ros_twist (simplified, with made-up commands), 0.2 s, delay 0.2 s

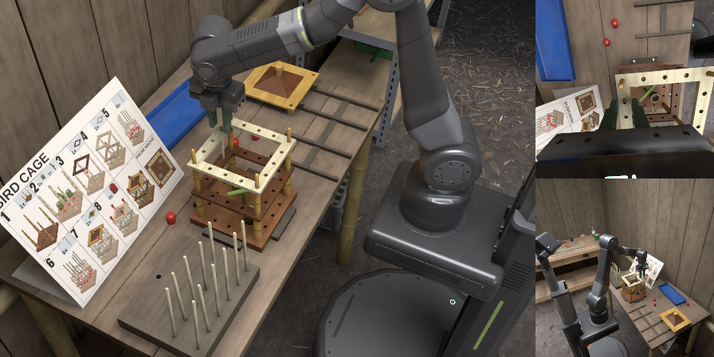R 535 115 184, 0 -2 -100, -100 0 0, 25. Base. Camera 10 929 1081, 30 -60 -75, -89 -45 0

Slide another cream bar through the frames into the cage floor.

twist: {linear: {x: -0.111, y: 0.133, z: 0.026}, angular: {x: 0.03, y: 0.02, z: 0.00}}
gripper: {position: 0.024}
cmd_vel: {linear: {x: 0.000, y: 0.000}, angular: {z: 0.00}}
